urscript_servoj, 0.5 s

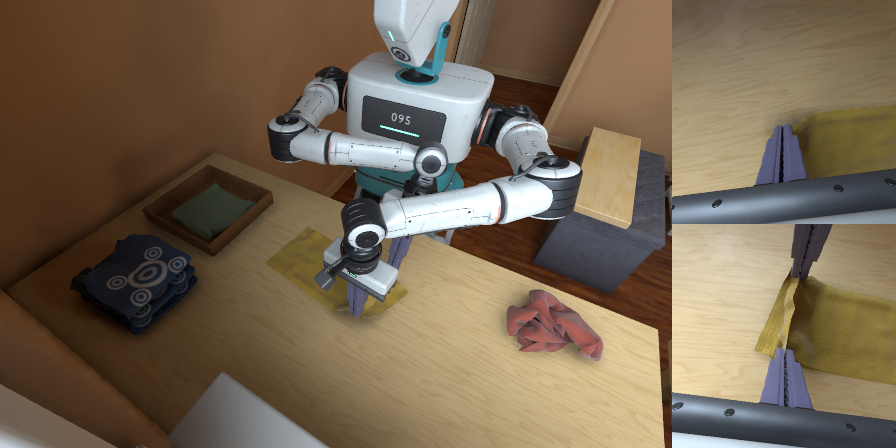R joints 94 -8 -88 96 -104 99 -70, 386 103 60, 33 -6 -94, -14 -99 1, 2. L joints 104 17 -104 73 -72 85 -134, 526 78 60, -3 -1 -100, -14 -99 2, 2. Torso joints 209. Base. Camera 881 220 690, -62 -33 -71, -47 88 0
servoj([1.6362, -0.1401, -1.5280, 1.6754, -1.8234, 1.7323, -1.2194]) # right
rq_move(251) # right
servoj([1.8135, 0.2937, -1.8136, 1.2824, -1.2641, 1.4868, -2.3341]) # left
rq_move(252) # left
set_torso([0.209])
set_base([0.000, 0.000, 0.0000])

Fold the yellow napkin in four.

servoj([1.7981, -0.1262, -1.5300, 1.6687, -1.6522, 1.7224, -1.2025]) # right
rq_move(255) # right
servoj([1.8822, 0.3047, -1.7730, 1.3187, -1.2398, 1.5160, -2.3155]) # left
rq_move(254) # left
set_torso([0.206])
set_base([0.000, 0.000, -0.0001])
